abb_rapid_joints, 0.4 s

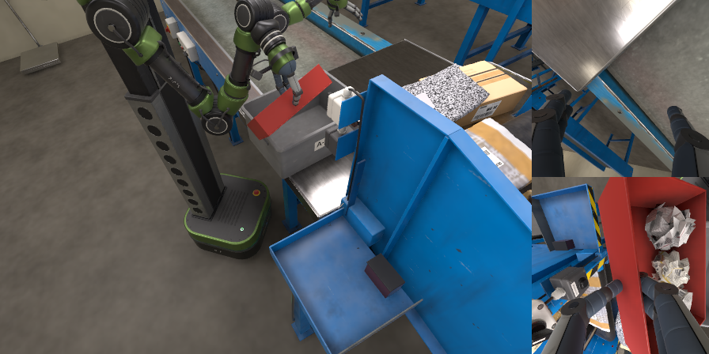R joints -20 20 139 132 110 28, 503 -177 367, 29 -9 -95, -69 67 -27, 0, tips 0 -5 143, 12 9 147, -12 9 147. L joints 41 36 75 -30 -112 -45, 532 686 178, 33 34 -88, -94 6 -33, 126, tips 0 75 145, 12 -74 147, -12 -74 147. Torso joints 769. Camera 677 -814 888, -26 55 -79, 95 30 -10
T_ROB_R: MoveAbsJ [-19.5,20.0,138.5,132.5,110.3,28.3], vmax, fine, tool0;
T_ROB_R: g_MoveTo 0.0;
T_ROB_R: Set_thumb [0.0,-4.5,143.3];
T_ROB_R: Set_index [11.5,8.9,147.0];
T_ROB_R: Set_middle [-11.5,8.8,147.1];
T_ROB_L: MoveAbsJ [41.0,35.7,75.1,-29.5,-111.9,-44.8], vmax, fine, tool0;
T_ROB_L: g_MoveTo 126.1;
T_ROB_L: Set_thumb [0.0,75.2,145.4];
T_ROB_L: Set_index [11.5,-74.1,146.5];
T_ROB_L: Set_middle [-11.5,-74.1,146.5];
Set_torso [769.0];

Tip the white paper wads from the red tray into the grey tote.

T_ROB_R: MoveAbsJ [-27.0,20.7,134.5,127.7,106.5,54.7], vmax, fine, tool0;
T_ROB_R: Set_thumb [0.0,15.2,132.6];
T_ROB_R: Set_index [11.5,-19.8,129.2];
T_ROB_R: Set_middle [-11.5,-18.1,131.2];
T_ROB_L: MoveAbsJ [41.0,35.7,75.3,-29.5,-112.0,-44.9], vmax, fine, tool0;
